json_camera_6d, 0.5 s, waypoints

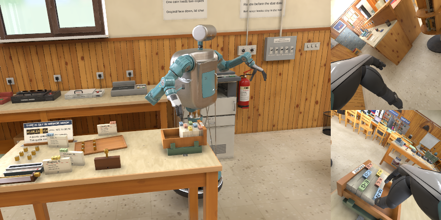R 87 41 1399, 25 92 29, 10 27 -96, 34, tips 15 13 124, 15 80 125, 6 44 69. L 798 -262 2106, 5 95 30, -99 1 14, 96, tips 15 12 123, 21 -106 124, 4 -106 125. Base. Camera 631, -5 -95 -30
{"right": {"position": [0.087, 0.041, 1.399], "rotation": [0.964, -0.266, 0.024, 0.099, 0.271, -0.957], "gripper": 0.034, "thumb": [0.015, 0.013, 0.124], "index": [0.015, 0.080, 0.125], "middle": [0.006, 0.044, 0.069]}, "left": {"position": [0.798, -0.262, 2.106], "rotation": [-0.126, 0.300, -0.946, -0.991, 0.012, 0.136], "gripper": 0.096, "thumb": [0.015, 0.012, 0.123], "index": [0.021, -0.106, 0.124], "middle": [0.004, -0.106, 0.125]}, "base": [0.000, 0.000, 0.000]}

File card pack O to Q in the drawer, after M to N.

{"right": {"position": [0.087, 0.033, 1.397], "rotation": [0.962, -0.272, 0.020, 0.098, 0.274, -0.957], "gripper": 0.037, "thumb": [0.015, 0.009, 0.125], "index": [0.016, 0.085, 0.126], "middle": [0.006, 0.044, 0.080]}, "left": {"position": [0.798, -0.262, 2.106], "rotation": [-0.126, 0.300, -0.946, -0.991, 0.012, 0.136], "gripper": 0.096, "thumb": [0.015, 0.012, 0.123], "index": [0.021, -0.106, 0.124], "middle": [0.004, -0.106, 0.125]}, "base": [0.000, 0.000, 0.000]}
